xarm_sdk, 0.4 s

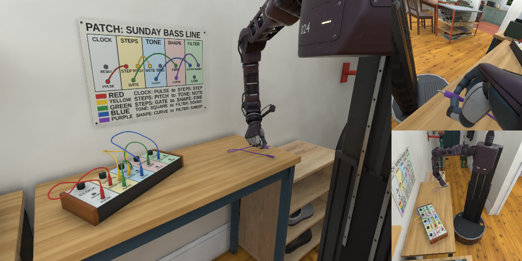R 43 -381 61, -36 30 -88, 64 77 0, 1, tips 15 28 90, 16 45 92, 5 37 53, -8 36 47, -18 35 43. Base. Camera 365 401 378, -7 -96 -28, -100 8 -2
arm.set_servo_cartesian([42.7, -380.8, 61.2, -179.9, -28.1, 140.5])
arm.set_gripper_position(8)
arm.move_thumb(14.6, 28.0, 90.1)
arm.move_index(15.7, 45.3, 91.7)
arm.move_middle(5.3, 37.5, 52.8)
arm.move_ring(-8.3, 35.9, 47.4)
arm.move_little(-18.3, 35.3, 42.7)
base.move(0.0, 0.0, 0.0)

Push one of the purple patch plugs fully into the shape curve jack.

arm.set_servo_cartesian([84.1, -377.8, 88.6, -180.1, -20.9, 144.1])
arm.set_gripper_position(0)
arm.move_thumb(14.8, 33.3, 88.0)
arm.move_index(16.9, 40.4, 88.8)
arm.move_middle(5.3, 37.3, 52.7)
arm.move_ring(-8.5, 35.2, 47.9)
arm.move_little(-18.1, 35.3, 42.7)
base.move(-0.3, 0.1, 0.0)
